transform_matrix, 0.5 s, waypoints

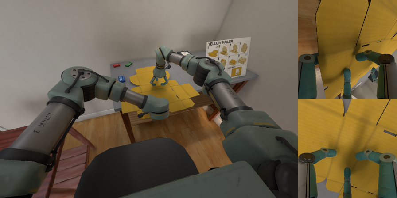R 677 -222 29, 11 1 -99, -99 11 -11, 49, tips 0 -38 140, 26 15 132, -25 14 133. L 471 -142 3, 59 -12 -80, 63 69 36, 44, tips 0 30 133, 26 -15 133, -26 -15 133. Base. Camera 105 -20 503, 67 -15 -73, -22 -97 0
right matrix: -0.104 -0.989 0.107 0.677 -0.994 0.106 0.009 -0.222 -0.020 -0.105 -0.994 0.029; gripper: 0.049; thumb: 0.000 -0.038 0.140; index: 0.026 0.015 0.132; middle: -0.025 0.014 0.133
left matrix: -0.502 0.631 0.591 0.471 0.717 0.686 -0.125 -0.142 -0.484 0.361 -0.797 0.003; gripper: 0.044; thumb: 0.000 0.030 0.133; index: 0.026 -0.015 0.133; middle: -0.026 -0.015 0.133
base: 0.000 0.000 0.000

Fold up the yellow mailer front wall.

right matrix: -0.103 -0.990 0.101 0.678 -0.994 0.104 0.011 -0.223 -0.021 -0.099 -0.995 0.028; gripper: 0.038; thumb: 0.000 -0.039 0.141; index: 0.018 0.010 0.133; middle: -0.018 0.010 0.133
left matrix: -0.501 0.631 0.592 0.471 0.716 0.687 -0.126 -0.142 -0.486 0.361 -0.796 0.003; gripper: 0.043; thumb: 0.000 0.030 0.132; index: 0.025 -0.014 0.133; middle: -0.026 -0.015 0.132
base: 0.000 0.001 0.000
